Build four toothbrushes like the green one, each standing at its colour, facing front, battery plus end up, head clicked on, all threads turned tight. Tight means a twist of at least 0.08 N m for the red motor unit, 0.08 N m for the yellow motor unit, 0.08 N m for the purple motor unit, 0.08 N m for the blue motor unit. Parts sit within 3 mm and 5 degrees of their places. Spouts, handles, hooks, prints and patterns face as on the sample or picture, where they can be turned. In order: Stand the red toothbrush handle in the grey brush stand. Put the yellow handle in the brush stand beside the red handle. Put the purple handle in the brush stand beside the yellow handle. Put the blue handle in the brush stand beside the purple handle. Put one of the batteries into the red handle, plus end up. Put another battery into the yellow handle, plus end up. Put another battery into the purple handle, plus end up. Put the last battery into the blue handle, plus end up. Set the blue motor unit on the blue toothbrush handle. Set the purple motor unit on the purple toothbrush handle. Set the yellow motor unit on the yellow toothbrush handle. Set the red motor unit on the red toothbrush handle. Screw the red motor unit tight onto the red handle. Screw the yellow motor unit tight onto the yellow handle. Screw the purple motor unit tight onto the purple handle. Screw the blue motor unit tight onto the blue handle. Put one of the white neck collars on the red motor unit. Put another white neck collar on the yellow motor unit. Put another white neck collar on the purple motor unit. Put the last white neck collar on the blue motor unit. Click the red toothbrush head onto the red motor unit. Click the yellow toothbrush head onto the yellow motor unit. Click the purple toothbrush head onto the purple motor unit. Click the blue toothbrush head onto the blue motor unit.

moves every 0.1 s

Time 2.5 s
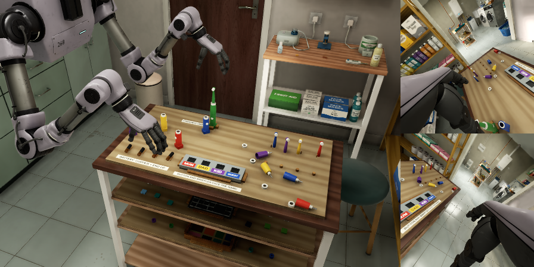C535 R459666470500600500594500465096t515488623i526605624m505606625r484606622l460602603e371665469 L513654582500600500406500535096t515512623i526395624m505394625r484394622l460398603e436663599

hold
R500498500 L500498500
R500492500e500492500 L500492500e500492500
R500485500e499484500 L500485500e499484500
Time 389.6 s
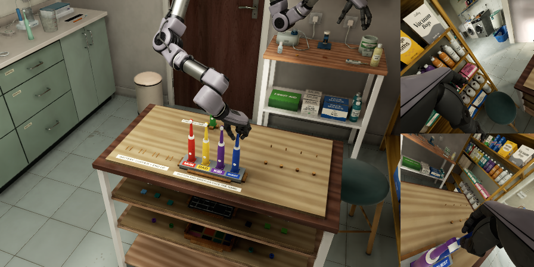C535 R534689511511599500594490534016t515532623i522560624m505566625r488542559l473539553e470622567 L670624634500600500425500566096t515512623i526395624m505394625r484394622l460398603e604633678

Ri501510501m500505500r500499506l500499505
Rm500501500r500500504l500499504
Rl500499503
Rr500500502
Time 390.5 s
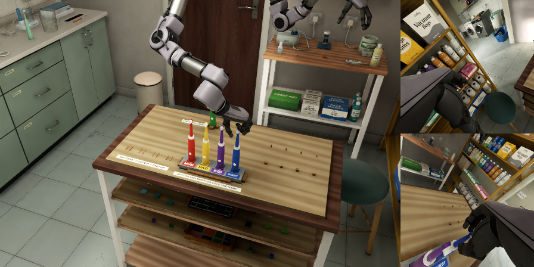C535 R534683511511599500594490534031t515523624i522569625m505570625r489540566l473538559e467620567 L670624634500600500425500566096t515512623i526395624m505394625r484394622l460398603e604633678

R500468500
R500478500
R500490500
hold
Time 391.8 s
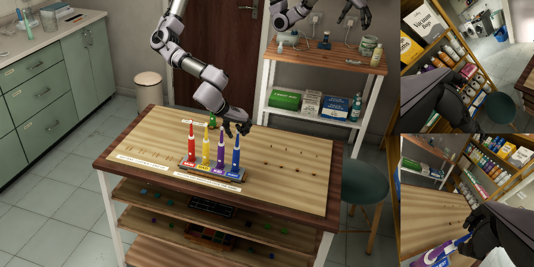C535 R534687511511599501594490534031t515523624i522569625m505570625r489540566l473538559e468620567 L670624634500600500425500566096t515512623i526395624m505394625r484394622l460398603e604633678

R500513500
hold
hold
Rt500501500i500499500m500498500
Rt500504500i500496500m500495500
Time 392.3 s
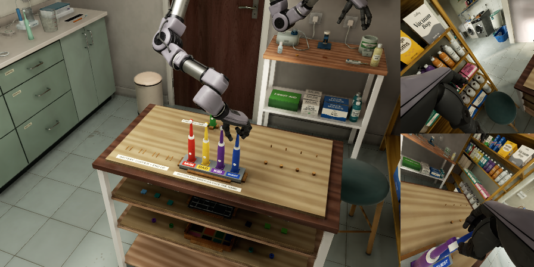C535 R534689511511599500594490534030t515524624i522569625m505569625r489540566l473538559e470621567 L670624634500600500425500566096t515512623i526395624m505394625r484394622l460398603e604633678

Rt500504500m500495500
Rt500504500i500496500m500495500
Rt500504500i500496500m500495500
Ri500496500m500495500
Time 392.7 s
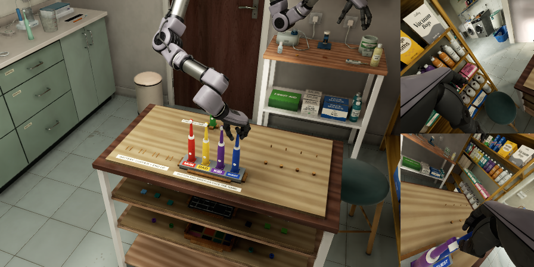C535 R534689511511599500594490534019t515529624i522563625m505562625r489540566l473538559e470621567 L670624634500600500425500566096t515512623i526395624m505394625r484394622l460398603e604633678

Rt500504500i500496500m500495500
Ri500496500m500495500
Rt500504500i500496500m500495500
Rt500504500i500496500m500494500
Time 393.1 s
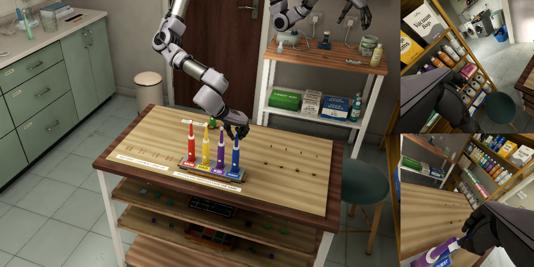C535 R534689511511599500594490534009t515533624i521558625m505556626r489540566l473538559e470621567 L670624634500600500425500566096t515512623i526395624m505394625r484394622l460398603e604633678

Rt500504500i500496500m500494500
Rt500499500i500495500m500500499
Ri500495500
Rt500502500m500498499
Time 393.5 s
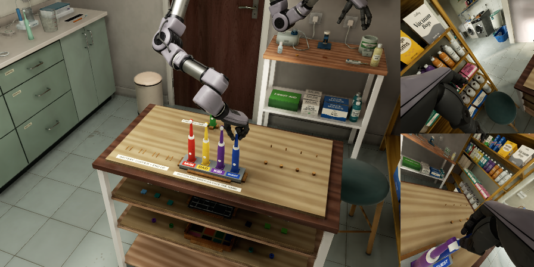C535 R534689511511599500594490534007t515533624i521553625m505556625r489540566l473538559e470621567 L670624634500600500425500566096t515512623i526395624m505394625r484394622l460398603e604633678

Rt501513496i500496498m500491497r500500498l500500499
Rt502521493i500493496m500488495r500500497l500500497
Rt501516495i500497498m500490496r500500497
Ri500498499m500489495r500500497l500500498
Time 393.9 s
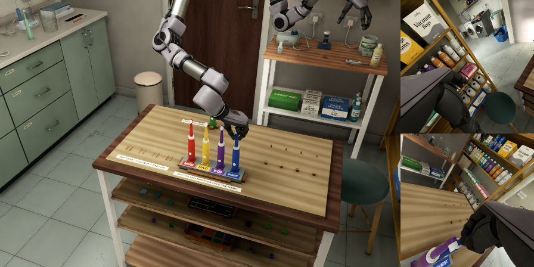C535 R534689511511599500594490534000t515537624i521549623m505555626r489540563l473538556e470621567 L670624634500600500425500566096t515512623i526395624m505394625r484394622l460398603e604633678

Rt501514495m500488494r500500497l500500498
Rt501515495i500497499m500487494r500500497l500500498
Rt501516494m500486493r500500497l500500498
R500500500500499500500t501517494i500497499r500501497l500501498
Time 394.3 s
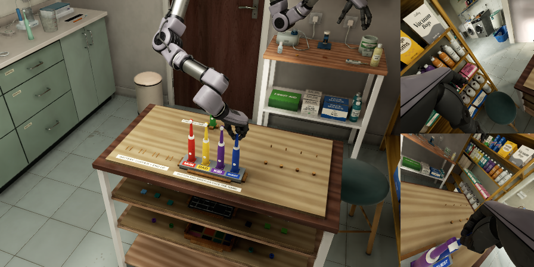C535 R534689511511599500594490534000t515537624i521548623m505555626r489541559l473538554e470621567 L670624634500600500425500566096t515512623i526395624m505394625r484394622l460398603e604633678

R500501500500495500500i500496499m500486493r500501497l500501498
R501501499500490500500t501518493i500496498m500485492l500501498
R500501499500487500500t501519493r500501498l500501498
R500501499500487500500t502522491i500494497m500483491
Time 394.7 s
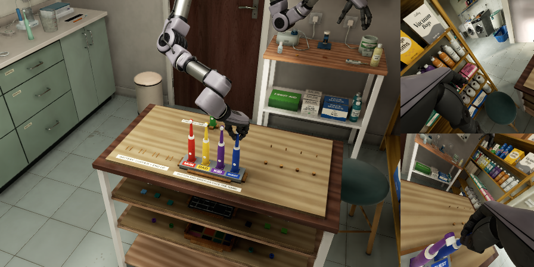C535 R534689511511599502588489547000t516538624i521548623m505554626r488542556l472539551e474622565 L670624634500600500425500566096t515512623i526395624m505394625r484394622l460398603e604633678

R499500500500491501500r500501499l500501499
Rt501525489i499492497m500481490
Ri499492496
Rt501527488m500481489
Rt501521492i499494497m500485492
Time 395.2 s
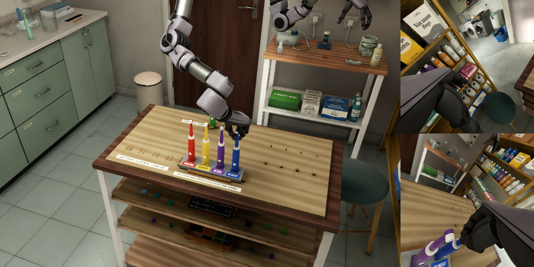C535 R534689511510599502585490552000t516538624i520547623m505554626r488543556l472540551e477622564 L670624634500600500425500566096t515512623i526395624m505394625r484394622l460398603e604633678

Rt500507498i500498500m500495498
Rt500499500i500501500m500501500
hold
Ri500501500
R500501500t500499499i500501500m500501499
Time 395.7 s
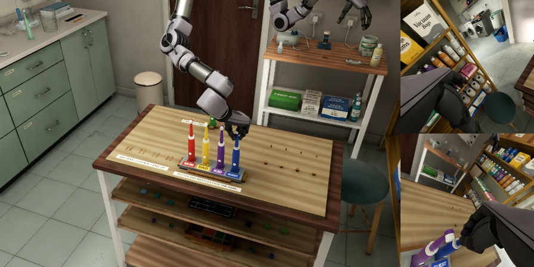C535 R534689511510599502585490551002t517536624i521549623m505556627r488543556l472540551e477622564 L670624634500600500425500566096t515512623i526395624m505394625r484394622l460398603e604633678

Rt500497499i500503500m500503499
Rt499493500i501509501m500508499r500499503l500499502
Rt499489500i501514501m500511499r500498506l501498505
Rt499489501i501516502m500511500r500497507l501498505
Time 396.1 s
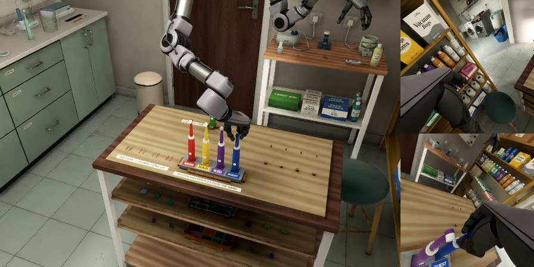C535 R534689511510599502585490551017t516529624i521558624m505563625r488541559l473539553e478622564 L670624634500600500425500566096t515512623i526395624m505394625r484394622l460398603e604633678

Rt499493500i501512501r500499506l500499505
Rt499498500r500500504l500500504
hold
Rr500500502
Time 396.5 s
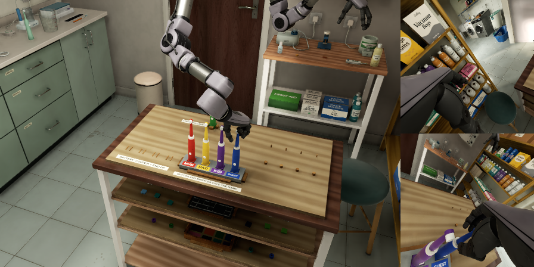C535 R534689511510599502585490551032t515523624i523570625m505570626r489540566l473538559e478622564 L670624634500600500425500566096t515512623i526395624m505394625r484394622l460398603e604633678

hold
hold
R500489500
R500477500
R499469499
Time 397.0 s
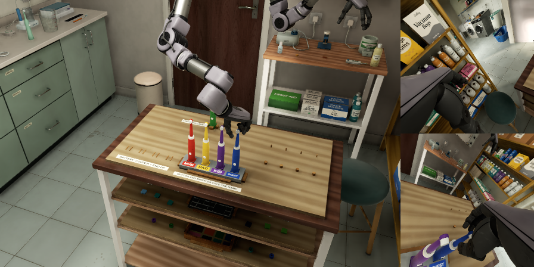C535 R534683511510599502585490551032t515523624i523570625m505570626r489540566l473538559e475620564 L670624634500600500425500566096t515512623i526395624m505394625r484394622l460398603e604633678

R499469500
R500477500
R501489500
hold
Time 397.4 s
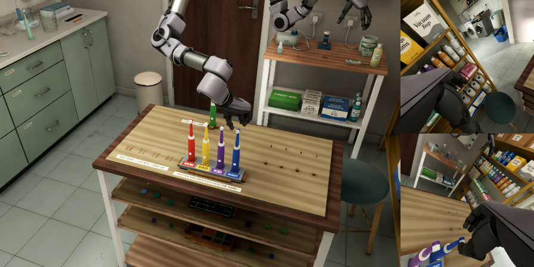C535 R534675511510599502585490551032t515523624i523570625m505570626r489540566l473538559e470617562 L670624634500600500425500566096t515512623i526395624m505394625r484394622l460398603e604633678

hold
hold
R500509500
R500517500
R500522501
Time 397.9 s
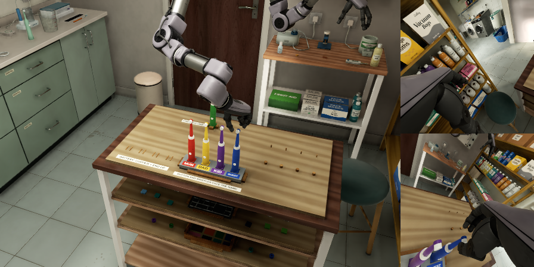C535 R534678511510599503585490551032t515523624i523570625m505570626r489540566l473538559e471618563 L670624634500600500425500566096t515512623i526395624m505394625r484394622l460398603e604633678

R500522500
R500522500
R500520500
R500513501
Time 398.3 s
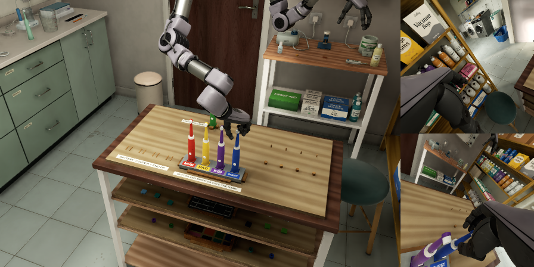C535 R534687511510599503585490551032t515523624i523570625m505570626r489540566l473538559e476621564 L670624634500600500425500566096t515512623i526395624m505394625r484394622l460398603e604633678

hold
R500500500500500500500
Rm500498500
Rt500504501i500496501m500494500
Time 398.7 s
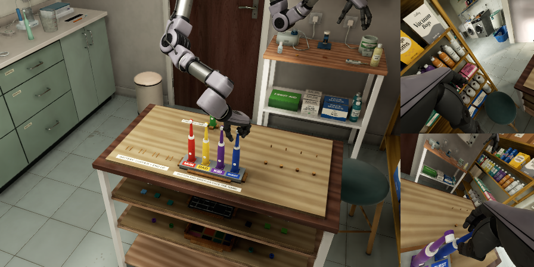C535 R534689511510599503585490551031t515523624i522569625m505569626r489540566l473538559e477622564 L670624634500600500425500566096t515512623i526395624m505394625r484394622l460398603e604633678

hold
Rt500504500i500495500m500494500
Rt500506500i499494500m500494500
Rt500506500i499493500m500494500
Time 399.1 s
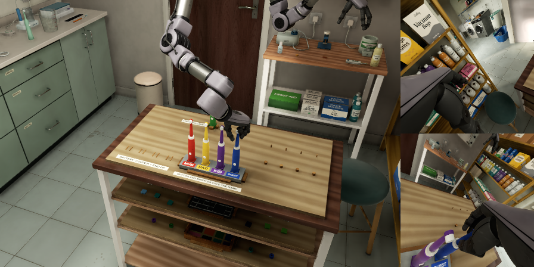C535 R534689511510599503585490551017t515530625i522563626m505561626r489540566l473538559e477622564 L670624634500600500425500566096t515512623i526395624m505394625r484394622l460398603e604633678

Rt500505500i499494500m500494500
Rt500505500i499493500m500494500
Rt500505500i499493500m500494500
Rt500506499i499493499m500494499
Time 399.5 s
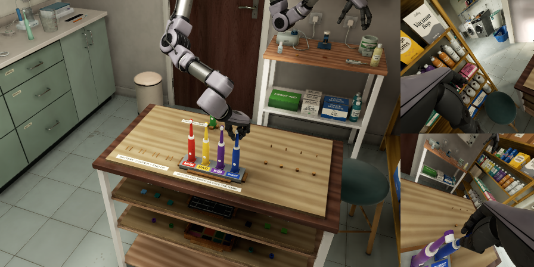C535 R534688511510599503585490551006t515534625i521554626m505555627r489540566l473538559e477622564 L670624634500600500425500566096t515512623i526395624m505394625r484394622l460398603e604633678

Rt501507498i500496498m500496498r500500499
R500501500t502520492i499492496m500490494r500500497l500500498
Rt503530485i499488493m500485490
Rt503530485i499488494m500482489r500500497l500500497
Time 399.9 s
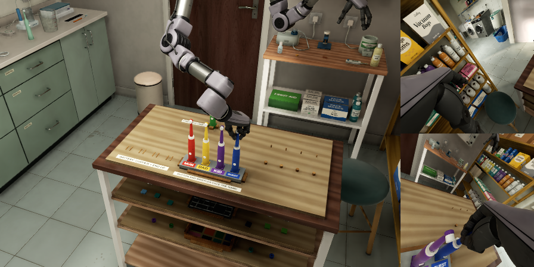C535 R534689511510599503585490551000t515539623i520547623m505556626r489540564l473538557e477622564 L670624634500600500425500566096t515512623i526395624m505394625r484394622l460398603e604633678

Rt503528486m500480489r500500497
Rr500500497l500500498
Ri499489495r500500497l500500498
Rr500501497l500500498
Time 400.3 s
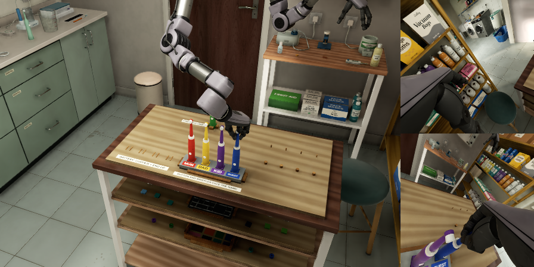C535 R534689511510599503585490551000t515539623i520547623m505556626r489540560l473538555e477622564 L670624634500600500425500566096t515512623i526395624m505394625r484394622l460398603e604633678

hold
R500500500500499500500t503529486m500479488r500501498l500501498
R500499499500495500500
R500499499500489500500i499489494r500501498l500501498
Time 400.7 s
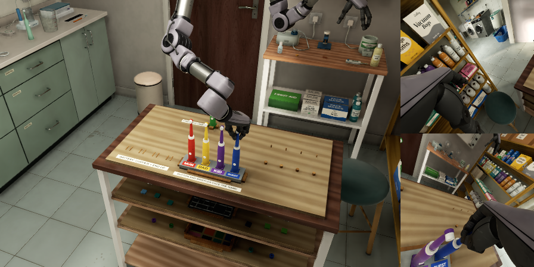C535 R534689511510599503583490555000t515539623i520547623m505556626r488542557l473539552e479622564 L670624634500600500425500566096t515512623i526395624m505394625r484394622l460398603e604633678

R500500498500486500500
R500500499500486500500
R500499500500492500500r500501499l500501499
hold
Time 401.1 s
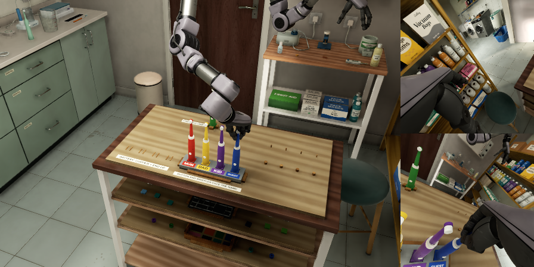C535 R534689511510599505573489567000t515539623i520547623m505555626r488543556l472540551e486621561 L670624634500600500425500566096t515512623i526395624m505394625r484394622l460398603e604633678

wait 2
Rt502522491i499491496m500484492
Rt501508498i500497499m500494498
Rt500499500i500501500m500501500
hold
Ri500502500m500501499
Rt499500499i500502500
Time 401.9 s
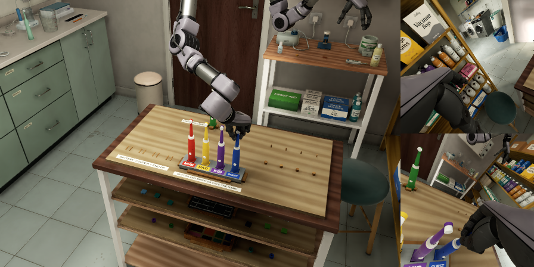C535 R534689511510599505573489567002t516536624i521548623m505558626r488543555l472540551e486621561 L670624634500600500425500566096t515512623i526395624m505394625r484394622l460398603e604633678

Rt499498499i500503500m500502499
Rt499493500i501510501m500507499r500499503l500499502
Rt499489501i501514502m500510500r500497506l501498505
Rt500488501i501516502m500510500r500498507l501498506
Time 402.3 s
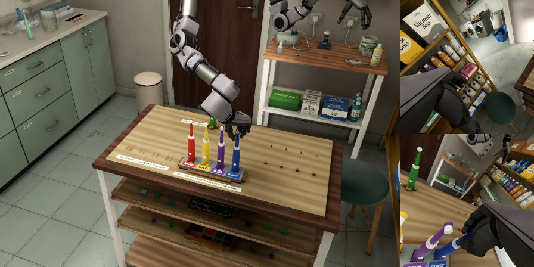C535 R534688511510599505573489567016t515530624i521558624m505564625r488542558l473539553e486621561 L670624634500600500425500566096t515512623i526395624m505394625r484394622l460398603e604633678

Rt500493500i501511501r500499506l500499505
Ri501506501r500500504l500500504
Ri500503500r500500503
Rt500500501
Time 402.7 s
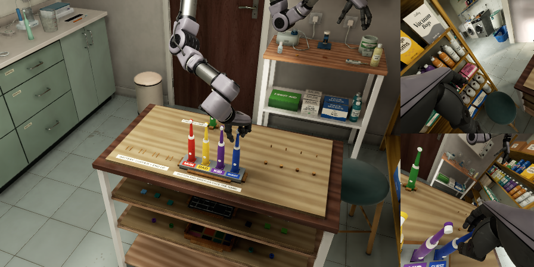C535 R534688511510599505573489567032t515523624i522569625m505570625r489541565l473538559e486621561 L670624634500600500425500566096t515512623i526395624m505394625r484394622l460398603e604633678

hold
hold
R501501498
R501501496t500503500i500499500m500498500
R501500497t500506500i500496500m500495500
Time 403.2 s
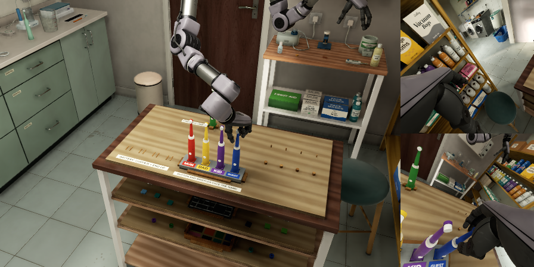C535 R534689510510599505573489567031t515524625i523570625m505570625r489541566l473538559e487620560 L670624634500600500425500566096t515512623i526395624m505394625r484394622l460398603e604633678

Rt500506500m500495500
Rt500506500i500496500m500495500
Rt500505500i500496500m500495500
Rt500505500i500496500m500495500
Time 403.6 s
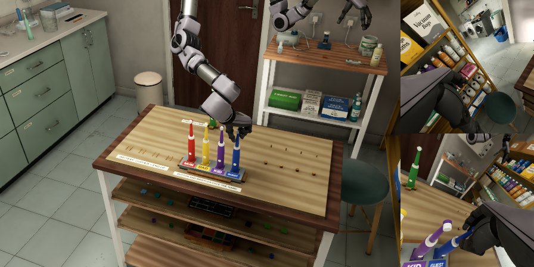C535 R534689510510599505573489567017t515532625i522564625m505563625r489541566l473538559e487620560 L670624634500600500425500566096t515512623i526395624m505394625r484394622l460398603e604633678

Rt500505500i500496500m500495500
Rt500506500i500496500m500495500
Rt500506500i500496500m500495500
Rt500506499i500496500m500494499
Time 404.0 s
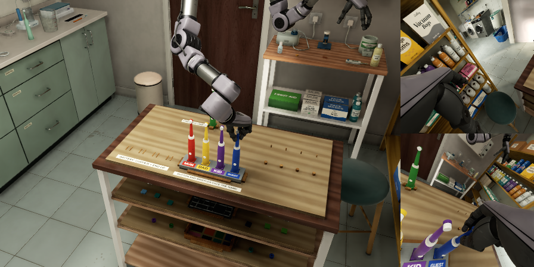C535 R534689510510599505573489567007t515537625i522559625m505558626r489541566l473538559e487620560 L670624634500600500425500566096t515512623i526395624m505394625r484394622l460398603e604633678

Rt500500499i500496500m500500499
Rt500500499i500495500m500500499
Rt500503499i500498500m500498499
Rt501515495i500496498m500493497r500500499l500500499
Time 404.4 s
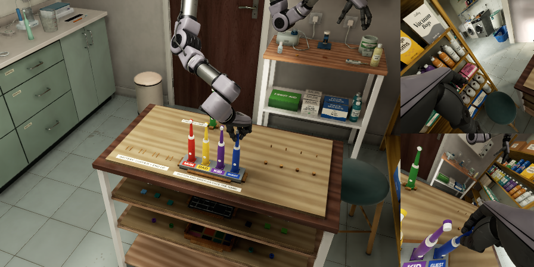C535 R534689510510599505573489567006t515536625i521556626m505557625r489541566l473538559e487620560 L670624634500600500425500566096t515512623i526395624m505394625r484394622l460398603e604633678

Rt503525491i499492496m500489495r500500497l500500497
Rt503525491i499491496m500488495
Rt503523491i499490496m500488494r500500497l500500498
Rm500487494r500500497l500500498
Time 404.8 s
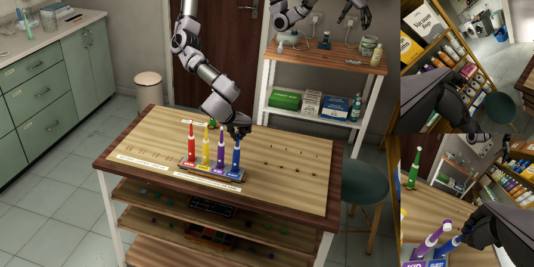C535 R534689510510599505573489567001t515541624i521556625m505557626r489541562l473538556e487620560 L670624634500600500425500566096t515512623i526395624m505394625r484394622l460398603e604633678

Ri499489495l500500498
Rt503523490m500486493r500500497l500500498
Ri499488495l500501498
R500500500500498501500t503525488m500485492r500501497l500501498
R500500499500492501500t503527487i499487495l500501498
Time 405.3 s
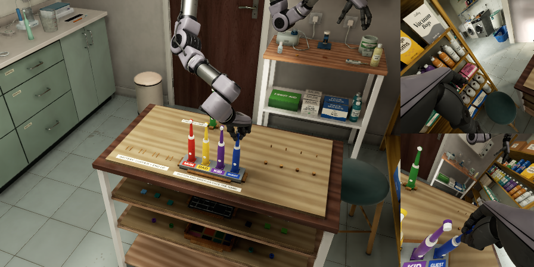C535 R534689510509599505573490568001t515541624i521556625m505557626r488541558l473539553e488620560 L670624634500600500425500566096t515512623i526395624m505394625r484394622l460398603e604633678

R501500499500486500500m500484492r500501498l500501498
R501500499500483500500t503527487i499486494r500501499
R500500500500483500500t503528486i499485493m500484491r500501499l500501499
R501500500500489500500t503531484i499483492m500482490
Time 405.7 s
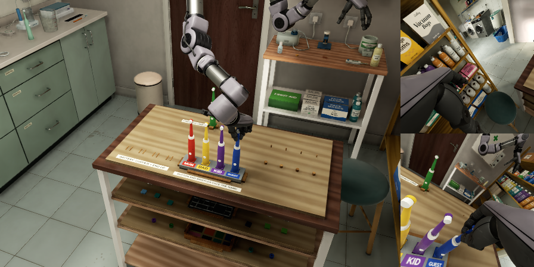C535 R535689509509599507557489582000t516541624i521556625m505557626r488542556l472540551e498617556 L670624634500600500425500566096t515512623i526395624m505394625r484394622l460398603e604633678

R500500500500495501500i499484493
hold
hold
R500500500500501500500
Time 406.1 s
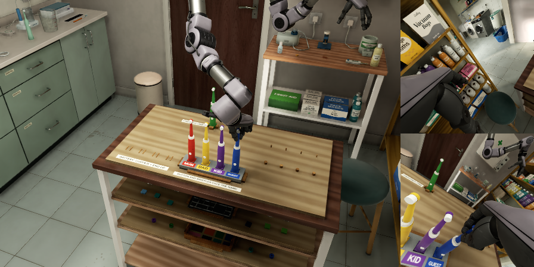C535 R535689510508599507553490584000t516541624i521556625m505557626r488543556l472540551e501616556 L670624634500600500425500566096t515512623i526395624m505394625r484394622l460398603e604633678

R500500500500504500500
R499500500500508500500
R499500501500510500500
R499500501500510500500
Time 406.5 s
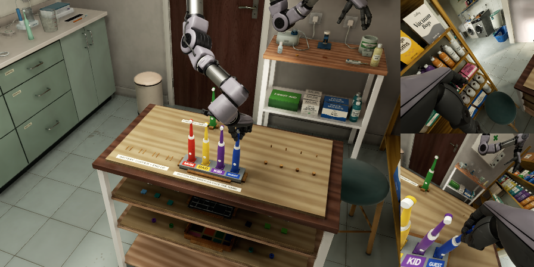C535 R534689510509599506561490579000t515541624i521556625m505557626r488543556l472540551e496618557 L670624634500600500425500566096t515512623i526395624m505394625r484394622l460398603e604633678

hold
hold
R500500500500501500500
hold
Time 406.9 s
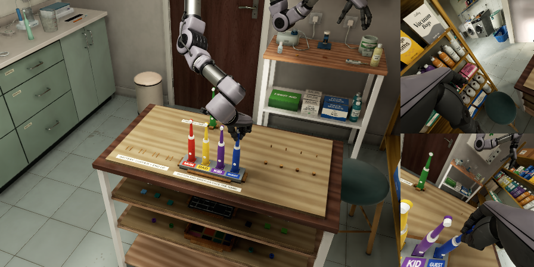C535 R534689510509599506565490575000t515541624i521556625m505557626r488543556l472540551e493619558 L670624634500600500425500566096t515512623i526395624m505394625r484394622l460398603e604633678

hold
hold
R500500500500504500500
R500500500500508500500
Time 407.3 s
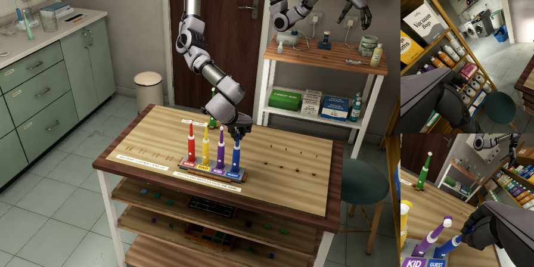C535 R534689510509599505567490574000t514541624i521556625m505557626r488543556l472540551e492619558 L670624634500600500425500566096t515512623i526395624m505394625r484394622l460398603e604633678

hold
R500500500500503500500
hold
hold
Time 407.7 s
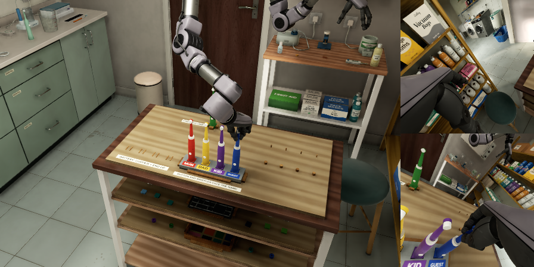C535 R534689510509599505571490570000t514541624i521555625m505557626r488543556l472540551e489620559 L670624634500600500425500566096t515512623i526395624m505394625r484394622l460398603e604633678

R500500500500502500500
R500500500500504500500
R499500500500504500500
hold
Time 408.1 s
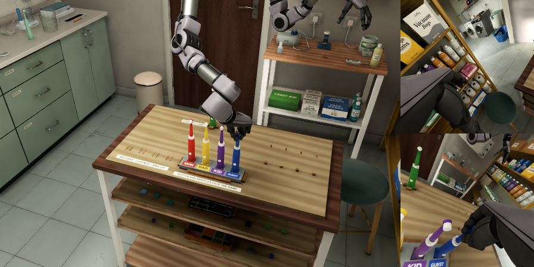C535 R534689510509599505574490567000t514541624i521555625m505557626r488543556l472540551e487620560 L670624634500600500425500566096t515512623i526395624m505394625r484394622l460398603e604633678

hold
hold
Rt503516494i499493497m500490495
Rt500499500i500499500m500499500
Ri500501500m500501500
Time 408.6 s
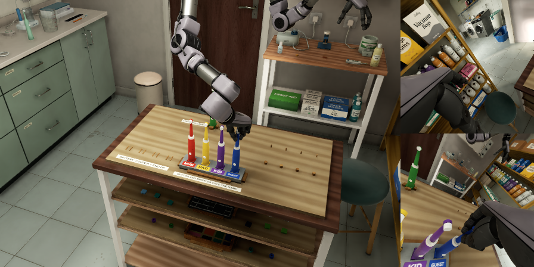C535 R534689510510599505574490567004t514539625i521556625m505558626r488543556l472540551e487620560 L670624634500600500425500566096t515512623i526395624m505394625r484394622l460398603e604633678

hold
Rt500501500i500501500m500501500
Rt500500499i500501500m500501500
Rt500496500i500505500m500505500
Rt501489499i501510500m500508499r500498505l500499504
Rt501486500i501514500m500510499r500499505l501497505
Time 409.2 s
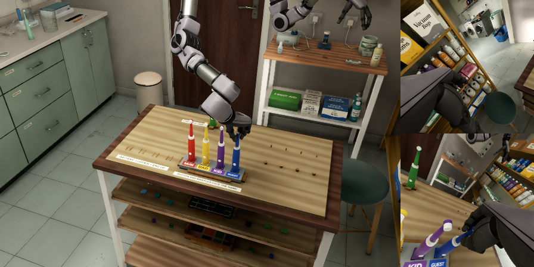C535 R534689510509599505574490567014t514534624i522562625m505564626r488542557l472540552e487620560 L670624634500600500425500566096t515512623i526395624m505394625r484394622l460398603e604633678

Ri501510500r500499505l501498506
Ri500504500m500503500r500499505l500499505
Ri500499500r500499505
hold
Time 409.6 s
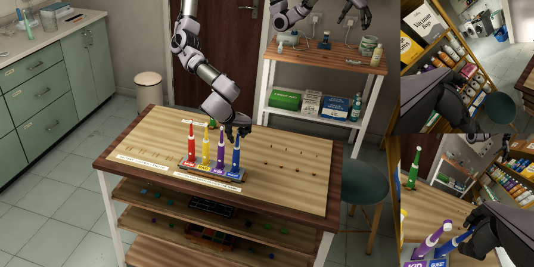C535 R534689510509599505574490567032t514524624i523571625m505570625r489540564l473538559e487620560 L670624634500600500425500566096t515512623i526395624m505394625r484394622l460398603e604633678

Rt501500500
hold
hold
R500490500
R500478500
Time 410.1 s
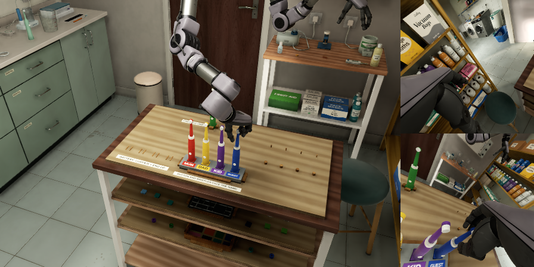C535 R535686510510599504574490567032t515524624i523570625m505570625r489540566l473538559e486620560 L670624634500600500425500566096t515512623i526395624m505394625r484394622l460398603e604633678

R499468500
R499466502t500498500i500503500m500502500
R495467513t500494500i501506500m500506500
R490470526t500491500i501509500m500509500
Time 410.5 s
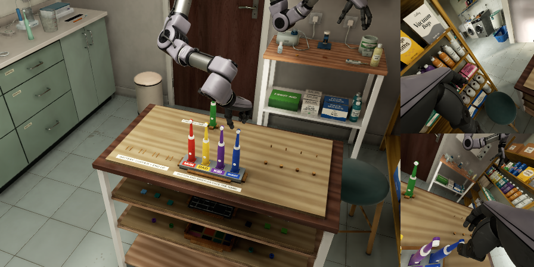C535 R533672513509600504574491567040t515520624i523574625m505574625r489540566l473538559e475617560 L670624634500600500425500566096t515512623i526395624m505394625r484394622l460398603e604633678

R486477536t500489500i501510500m500511500
R486479540t500489500i501511500m500511500
R486483542t500489500i501510500m500510500
R486486541t500493500
